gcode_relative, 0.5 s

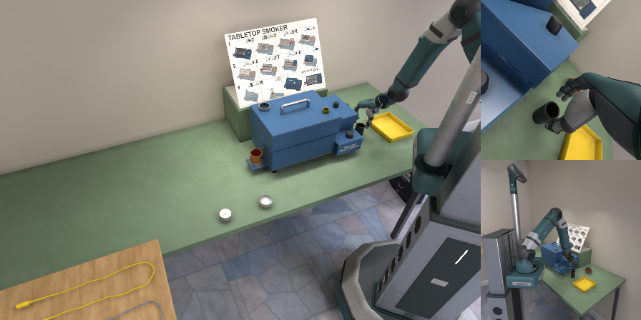R 379 373 86, 0 0 -100, 67 74 0, 54, tips 15 13 124, 24 81 125, 7 82 125. Base. Camera -875 424 960, 66 29 -69, 37 -93 -3

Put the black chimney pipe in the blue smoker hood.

G91 G1 X-0.2 Y1.1 Z-23.6 A0.0 B0.0 C0.0 S53.5
